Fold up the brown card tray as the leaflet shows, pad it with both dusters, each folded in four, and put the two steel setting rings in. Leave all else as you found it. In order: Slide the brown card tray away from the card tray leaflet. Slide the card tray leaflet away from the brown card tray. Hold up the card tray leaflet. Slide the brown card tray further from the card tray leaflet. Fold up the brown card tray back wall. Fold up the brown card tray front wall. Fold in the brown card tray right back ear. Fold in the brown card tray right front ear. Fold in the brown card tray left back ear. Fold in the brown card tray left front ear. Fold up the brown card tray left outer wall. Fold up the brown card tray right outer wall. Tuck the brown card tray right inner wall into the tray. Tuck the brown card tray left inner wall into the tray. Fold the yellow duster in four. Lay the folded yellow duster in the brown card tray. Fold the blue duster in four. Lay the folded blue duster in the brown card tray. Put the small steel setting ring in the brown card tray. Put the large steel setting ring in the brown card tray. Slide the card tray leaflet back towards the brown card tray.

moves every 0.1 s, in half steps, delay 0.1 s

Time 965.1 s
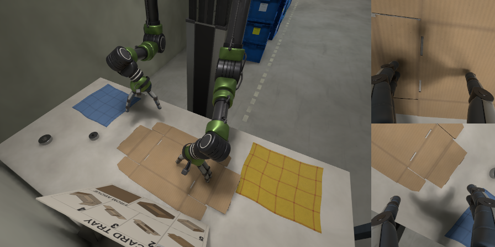C549 R448641393493596474403488481126t500425645i512574647m488574646e457605486 L504669327500600500415500552127t500575646i512426646m488426647e542599400

R498484488477472514500 L501512502
R498486488477470514500 L501512502
R499486490477470514500 L501512502
R498486488479470513500 L501510508
R498488488479470513500 L498508513
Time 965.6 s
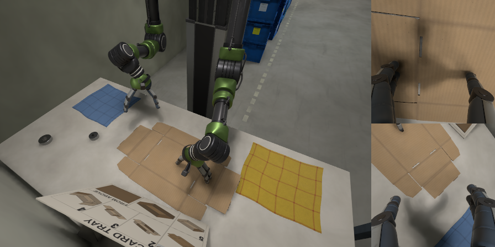C549 R447638390492589456411474463126t500425645i512574647m488574646e458606489 L504671326500600500415500552127t500575646i512426646m488426647e542599399

R498488486479468513500 L498508520
R498488488479468513500 L497508524t500500499i500501501m500501500
R498488488480468515500 L498508528m500502500
R499490490480468515500 L498508532
R498490488481468514500 L498508534m500503501
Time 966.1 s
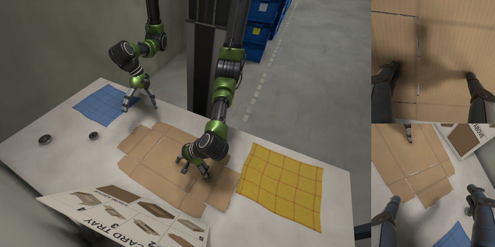C549 R447635386496581442423460450126t500425645i512574647m488574646e459606490 L503671329499600499415500552127t500575645i512424646m488424646e542600402

R498492488481468514500 L496506535502502499500i500503501
R498492488481466514500 L496506535m500504502
R498492488481466514500 L497506537i500504502
R498492488482466516500 L497506537t500499501m500505502
R499494490484466516500 L496506539502502499500
